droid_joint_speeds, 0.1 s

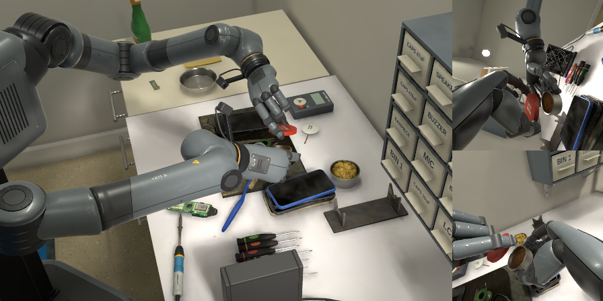R joints 83 8 -77 53 -100 27 -107, 586 325 123, -20 74 -64, 98 17 -11, 27, tips 15 16 123, 26 74 125, 6 45 64, -13 42 57. L joints -6 49 23 116 97 -53 -70, 575 370 167, 71 -14 -70, -33 81 -49, 34, tips 16 -11 124, 26 -79 125, 6 -45 64, -14 -43 57. Torso joints 551. Camera 997 -496 947, -41 63 -66, 86 50 -6

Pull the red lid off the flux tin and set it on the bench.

[-0.01, -0.01, 0.01, -0.02, 0.02, 0.00, -0.04, 0.88, 0.000, 0.000, 0.000, 0.000, 0.000, 0.000, 0.000, 0.000, 0.000, -0.002, 0.014, -0.013, 0.19, 0.25, 0.08, -0.58, 0.18, -0.45, -0.26, 0.80, 0.001, 0.016, 0.005, 0.005, -0.011, 0.005, 0.000, 0.000, 0.000, 0.000, 0.000, 0.000, 0.000]
